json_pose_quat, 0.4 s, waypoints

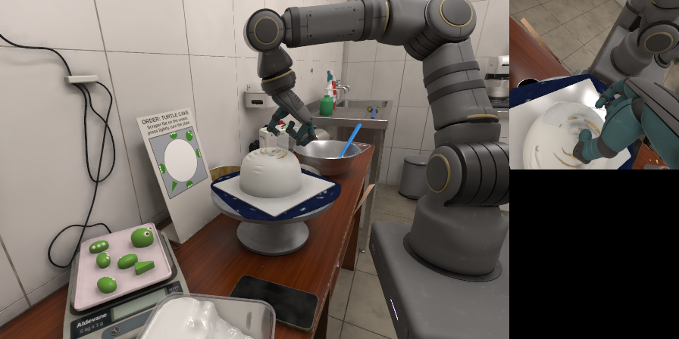R 371 -84 1036, 33 -29 -90, -92 12 -38, 23, tips 13 15 91, 14 64 92, 5 38 52. Base. Camera 324 469 1182, 20 -91 -35, -98 -20 -3
{"arm": {"position": [0.371, -0.084, 1.036], "rotation": [0.037, -0.625, 0.747, -0.223], "gripper": 0.023, "thumb": [0.013, 0.015, 0.091], "index": [0.014, 0.064, 0.092], "middle": [0.005, 0.038, 0.052]}, "base": [0.000, 0.000, 0.000]}

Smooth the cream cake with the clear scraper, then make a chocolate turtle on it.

{"arm": {"position": [0.377, -0.062, 1.027], "rotation": [-0.008, -0.466, 0.853, -0.236], "gripper": 0.008, "thumb": [0.013, 0.021, 0.089], "index": [0.014, 0.058, 0.090]}}
